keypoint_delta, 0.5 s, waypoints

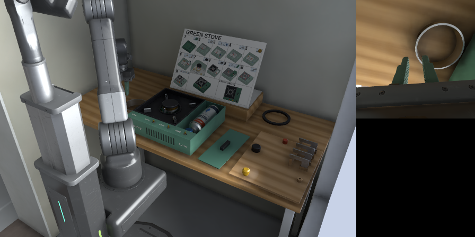R -267 733 1355, 0 100 0, 97 0 -25, 24. Base. Camera 829, -1 55 84, 100 1 0

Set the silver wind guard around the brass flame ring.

R501514499 B500500500
